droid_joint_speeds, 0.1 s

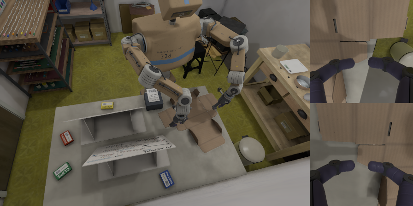R joints 102 6 -122 64 -61 25 63, 488 -147 50, 0 9 -100, 3 100 9, 20, tips 0 -19 130, 0 18 131. L joints 103 7 -128 62 -58 30 58, 498 173 50, 0 -8 -100, 3 100 -8, 20, tips 0 19 130, 0 -18 130. Torso joints 510. Base. Camera 757 -509 973, -44 27 -85, 44 90 6

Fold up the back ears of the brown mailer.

[-0.32, -0.11, -0.07, -0.26, 0.15, -0.11, -0.03, 0.84, 0.000, 0.000, 0.000, 0.000, 0.000, 0.000, -0.34, -0.09, -0.08, -0.29, 0.16, -0.09, -0.08, 0.84, 0.000, 0.000, 0.000, 0.000, 0.000, 0.000, 0.000, 0.000, 0.000, 0.00]
